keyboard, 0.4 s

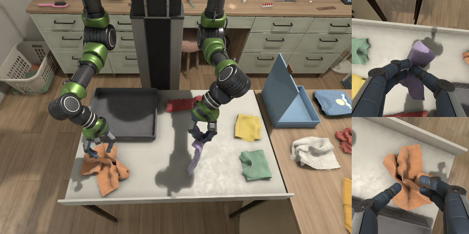R -268 740 322, 1 93 -38, -89 -16 -42, 32, tips 0 -25 145, 12 24 146, -12 24 146. L 112 630 333, 1 95 -31, -100 0 -3, 1, tips 0 9 146, 12 -7 147, -12 -10 147. Base. Camera 868, 3 83 55, 100 -3 0

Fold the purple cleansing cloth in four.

L> d14 r6 s2 k1 x1
